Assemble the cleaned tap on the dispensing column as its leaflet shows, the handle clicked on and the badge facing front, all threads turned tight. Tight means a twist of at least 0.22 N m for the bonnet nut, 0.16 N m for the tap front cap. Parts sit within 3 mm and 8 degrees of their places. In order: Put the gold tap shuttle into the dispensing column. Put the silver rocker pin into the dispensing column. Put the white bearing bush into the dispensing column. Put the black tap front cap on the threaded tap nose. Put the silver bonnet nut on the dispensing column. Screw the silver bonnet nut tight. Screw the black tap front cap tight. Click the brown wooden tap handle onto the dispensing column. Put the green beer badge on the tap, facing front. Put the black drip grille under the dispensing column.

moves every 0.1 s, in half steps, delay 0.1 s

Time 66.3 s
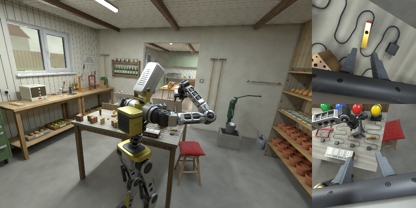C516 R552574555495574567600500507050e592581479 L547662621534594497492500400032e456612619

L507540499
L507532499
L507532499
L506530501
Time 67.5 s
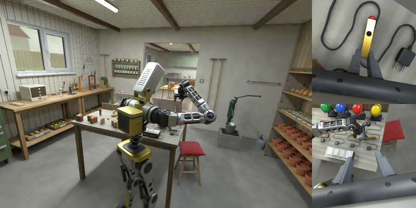C516 R552574555495574567600500507050e592581479 L550678621535594497492500400015e460618616

hold
L500486500
L500462500
L502436501
L500424500
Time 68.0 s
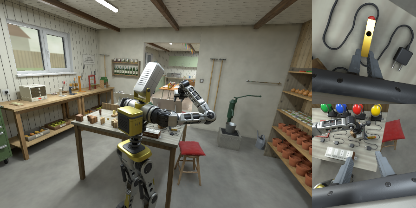C516 R552574555495574567600500507050e592581479 L550674621534594497492500400015e459617616

L500412500
L500400500
L497392496
L493392492501500498500
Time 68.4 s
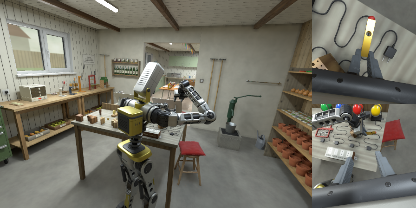C516 R552574555495574567600500507050e592581479 L550655621534594497492500400015e459609620

L485394484500500496500
L475398477499498493500
L465404470499498488500
L458408462498500486500
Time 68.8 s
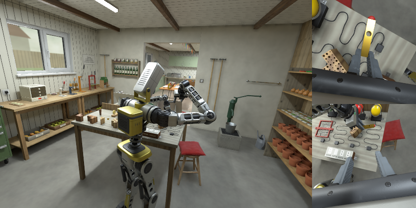C516 R552574555495574567600500507050e592581479 L547632617538593498493501400015e456600623

L454410458498498486500
L453414455498498486500
L453414455499498484500
L453414455499498484500
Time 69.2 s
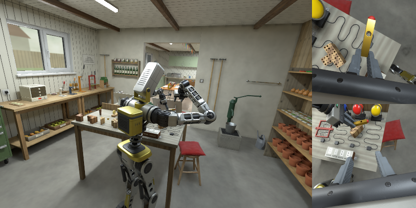C516 R552574555495574567600500507050e592581479 L537612609548588498494501400015e447594625

L451412454498500486500
L451412454498500486500
L453412455497498483500
L453412455497498483500
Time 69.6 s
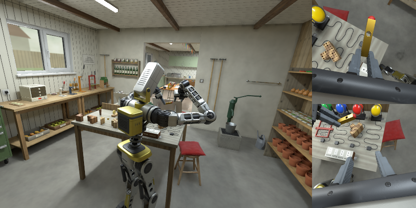C516 R552574555495574567600500507050e592581479 L526593599557582498495501400015e440588626

L456422461498498486500e479462499
L466438468499500488500
L479458479499500493500
hold
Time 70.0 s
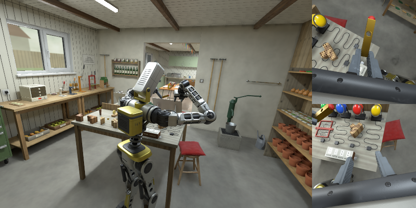C516 R552574555495574567600500507050e592581479 L517576590566575498497500400015e436580626

hold
hold
hold
B500500501
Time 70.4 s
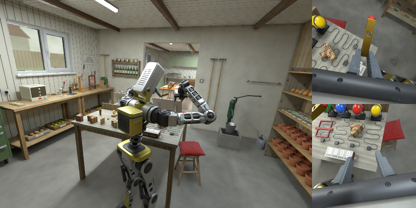C516 R552574555495574567600500507050e592581479 L516574589567575498497500400015e436579626

B500500504
B499500509
B498500513
L498498499 B498500518
